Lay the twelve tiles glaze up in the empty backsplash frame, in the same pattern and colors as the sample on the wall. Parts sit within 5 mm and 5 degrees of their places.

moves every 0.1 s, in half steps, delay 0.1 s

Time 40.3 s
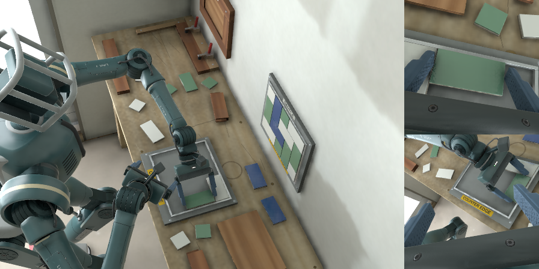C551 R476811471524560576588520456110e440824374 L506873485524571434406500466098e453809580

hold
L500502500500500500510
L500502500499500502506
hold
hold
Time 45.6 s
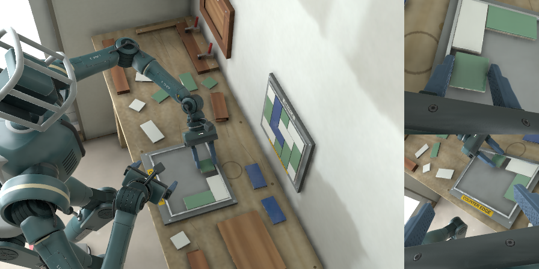C551 R476811471524560576588520456110e440824374 L512869517523571433406500467048e441812597

L500500500
L509508495
L515516491
L515518491502498501500
L509514495
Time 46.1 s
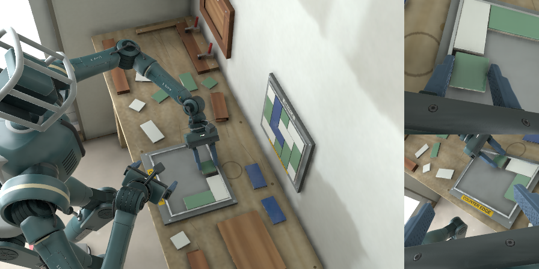C551 R476811471524560576588520456110e440824374 L514871516523571433406500467048e442813595

L508512497500500500500
L506508496
L503504497
hold
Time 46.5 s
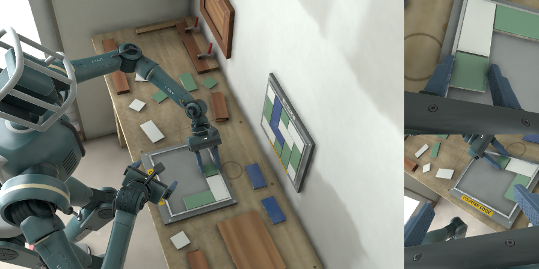C551 R476811471524560576588520456110e440824374 L515873515523571434406500467048e443815593

hold
L500500500
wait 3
L500500500500500500510
L500500500500500500506
hold
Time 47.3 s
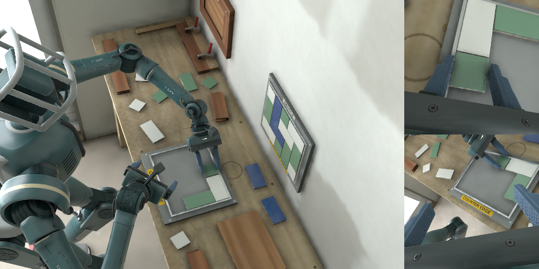C551 R476811471524560576588520456110e440824374 L515873515523571434406500466048e443815593

hold
L499494502
L496480505500498500500
L487468512500496500516
